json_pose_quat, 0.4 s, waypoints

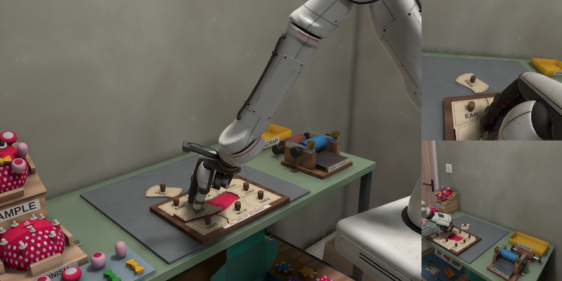R 555 330 860, 21 28 -94, 91 -41 9, 7, tips 21 50 177, 34 78 179, 9 79 177, -14 61 80, -31 59 72. Camera -414 760 1416, 84 -42 -34, -46 -89 -4
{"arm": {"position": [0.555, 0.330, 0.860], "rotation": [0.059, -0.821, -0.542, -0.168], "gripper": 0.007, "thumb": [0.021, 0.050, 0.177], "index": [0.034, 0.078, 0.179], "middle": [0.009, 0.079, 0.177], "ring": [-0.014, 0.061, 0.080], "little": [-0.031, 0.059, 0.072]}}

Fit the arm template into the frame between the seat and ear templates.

{"arm": {"position": [0.555, 0.330, 0.853], "rotation": [0.057, -0.822, -0.540, -0.170], "gripper": 0.000, "thumb": [0.024, 0.061, 0.174], "index": [0.033, 0.071, 0.176], "middle": [0.009, 0.075, 0.176], "ring": [-0.014, 0.062, 0.079], "little": [-0.030, 0.059, 0.072]}}
